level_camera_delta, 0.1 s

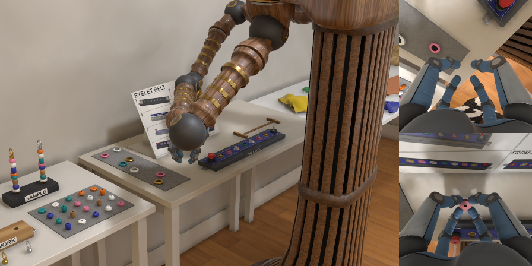R -22 896 2073, 0 100 0, 100 0 5, 24, tips 0 -23 178, 22 0 178, 0 21 178, -21 0 178. L -43 832 1810, 0 100 1, 77 -1 64, 42, tips 0 31 179, 30 0 178, 1 -30 179, -30 0 179. Base. Camera 942, 0 38 93, 100 -1 0

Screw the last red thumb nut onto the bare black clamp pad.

R520476511500498500485t500510495i485500492m500485492r516501492 L500500500500500500499t500500499i500500500m500500500r500500500 B500500500
